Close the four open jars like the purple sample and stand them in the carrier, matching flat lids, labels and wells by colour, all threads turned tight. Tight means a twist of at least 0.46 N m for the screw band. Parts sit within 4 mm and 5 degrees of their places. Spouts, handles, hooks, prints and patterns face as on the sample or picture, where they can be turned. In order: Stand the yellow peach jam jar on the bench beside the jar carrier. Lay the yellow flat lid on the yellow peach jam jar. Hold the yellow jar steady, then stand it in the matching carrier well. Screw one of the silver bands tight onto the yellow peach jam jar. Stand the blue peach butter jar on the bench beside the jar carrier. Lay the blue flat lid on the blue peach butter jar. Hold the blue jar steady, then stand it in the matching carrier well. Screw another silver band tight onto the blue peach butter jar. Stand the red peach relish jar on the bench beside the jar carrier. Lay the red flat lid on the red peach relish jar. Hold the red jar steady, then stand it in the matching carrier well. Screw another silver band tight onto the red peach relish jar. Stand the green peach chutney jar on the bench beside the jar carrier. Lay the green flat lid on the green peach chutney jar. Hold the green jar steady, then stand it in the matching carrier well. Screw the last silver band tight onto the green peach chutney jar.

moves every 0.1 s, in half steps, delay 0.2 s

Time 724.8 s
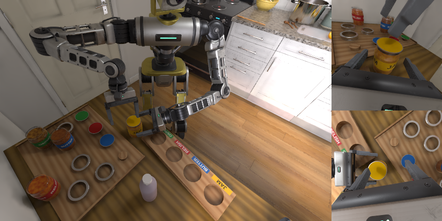C550 R463638349509593466414490451098e393578395 L472655357405525482482500598101e583646411

R432518444511434523500
R432524444512434521500
R432532444514434518500 L500498500
R432540444512432517500
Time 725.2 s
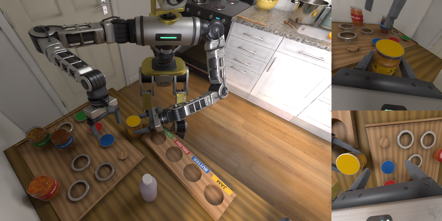C550 R449641337506597478448484416098e392577397 L470656356405525482482500598069e580646410

R432546444513432515500
R432552444513432513500 L500498500500500500490
R434556445513434509500
R438554449512440508500
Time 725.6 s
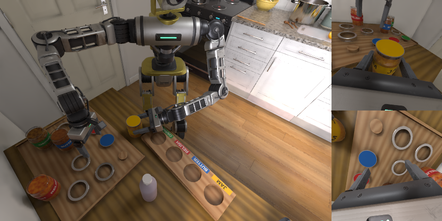C550 R434650325503599490496490401098e395580392 L470656356405525482482500598069e580646410

R454540462508454506500
R471526477505470503500
R486512488502486501500
hold
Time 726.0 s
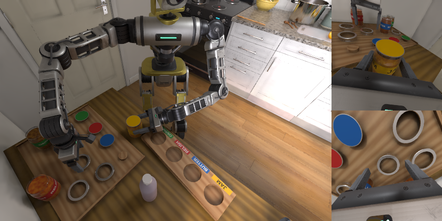C550 R422660316501600500534499406098e403586384 L470656356405526482482500598069e580646410

hold
hold
hold
hold
hold
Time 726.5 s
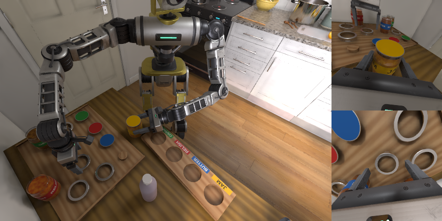C550 R421661315500600500537500407098e405587383 L470656356405526482482500598069e580646410

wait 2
R500512500
R498522499e506502496
R498528499
R500526500
R502522501
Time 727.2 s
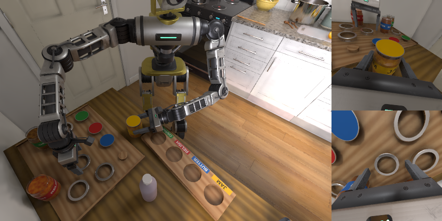C550 R421663315500600500537500407098e405587382 L470656356405526482482500598069e580645410

R500510500
hold
R500500500
R500500500500500500469
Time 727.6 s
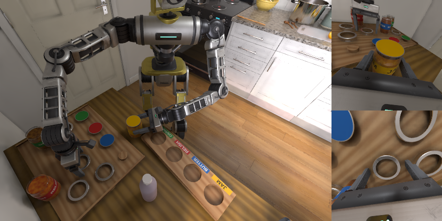C550 R421667315500600500538500407098e406589382 L470656356405526482482500598069e579645410

hold
hold
hold
hold
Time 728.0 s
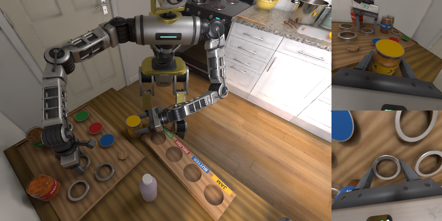C550 R421667315500600500538500407073e406589382 L470656356405526482482500598069e579645410

R500500500500500500492
hold
hold
R500486500
R502466501500498500500
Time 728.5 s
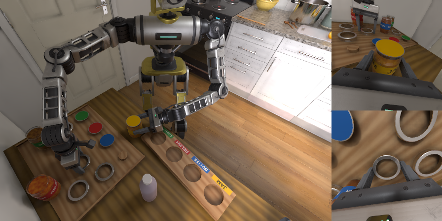C550 R421667315500600500538500407073e406589382 L470656356405526482482500598069e579645410

R506438505500492500500
R514420512500484500500
R531426527500464500500
R547446541502444501500
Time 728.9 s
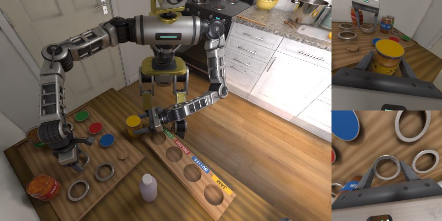C550 R421661315500600500540500408073e405586383 L470656356405526482482500598069e579645410

R553464546502434501500
R556474545500434500500
R555480547500434500500
R556480545500434500500e494488508
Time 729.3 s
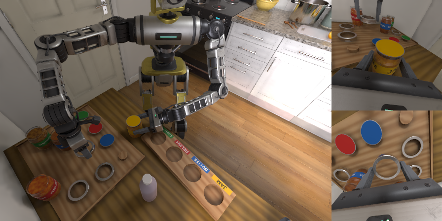C550 R430648322500600500570500428073e400580387 L470656356405526482482500598069e579645410

R556482545501434498500e497484505
R557486548503434499500
R557488548502434501500
R556492545500432500500
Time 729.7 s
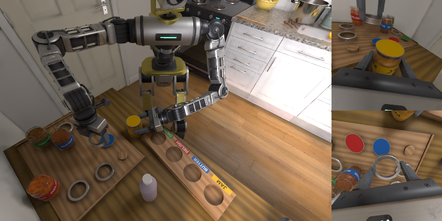C550 R442644332500600499596500470073e399577389 L470656356405526482482500598069e580646410

R556494545500432500500
R555496547500434500500
R555498547502434501500
R556500545503434499500
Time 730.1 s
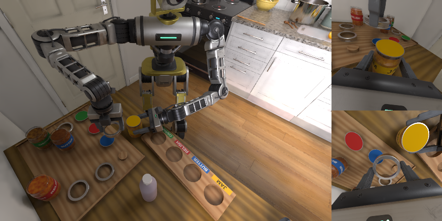C550 R454642342500600499598500521073e400576388 L470656356405526482482500598069e580646410

R554502544501438498500e519492485
R549500542500444500500
R536500531500458500500
R522500518500472500500
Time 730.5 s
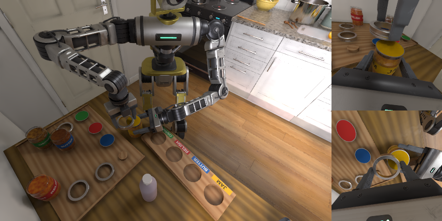C550 R466642352500600500577500564073e403576385 L470656356405526482482500598069e580646410

R510500507500486500500
hold
hold
hold
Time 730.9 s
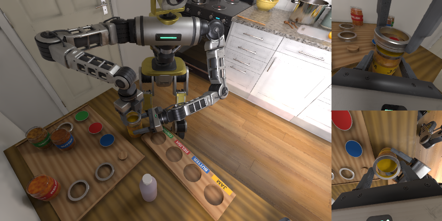C550 R472642356500600500560501580073e406575383 L470656356405526482482500598069e580646410

hold
R499508502
R500518504
R501522503
R500518500
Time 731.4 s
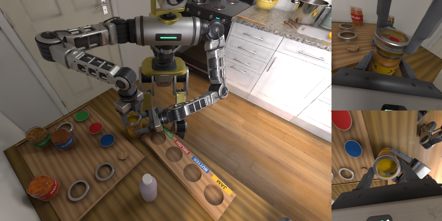C550 R472643357500600500560500580073e406575383 L470656356405526482482500598069e580646410

R500514500
R500510500
hold
hold
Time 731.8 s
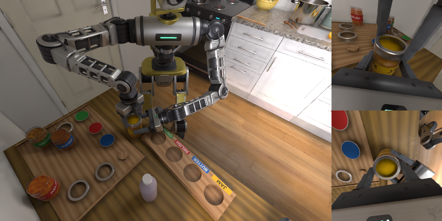C550 R472647357500600500560500580073e406577382 L470656356405526482482500598069e580646410

hold
R500506500
R500512500501502498500
R499512502501514498500
R499508502500530500500
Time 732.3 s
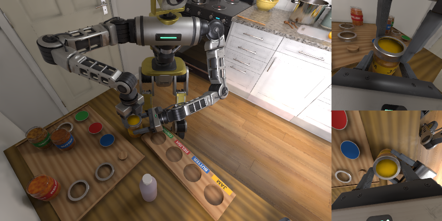C550 R472648357500600500560500580073e406578382 L470656356405526482482500598069e580646410

R499508502500556500500
R499508502500582500500e500498500
R499508502500598500500e500498500
R499506502502604501500e504500497
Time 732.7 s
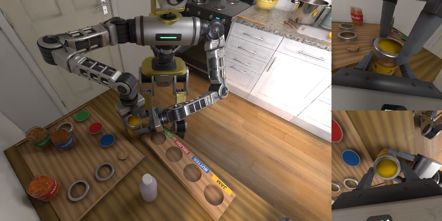C550 R472648357500600499581500558073e406578382 L470656356405526482482500598069e580646410

R499506502502606501500
R499506502500606500500
R497506501500606500500
R497506501500608500500e503500499
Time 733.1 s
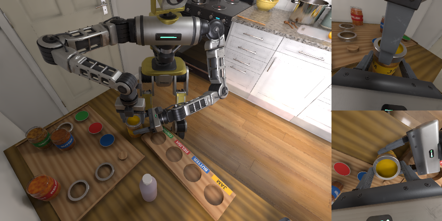C550 R472648357500600500599500487073e406578382 L470656356405526482482500598069e580645410

R497506501500608500500
R499506502500608500500
R497504501500608500500
R497504501500606500500e503498499
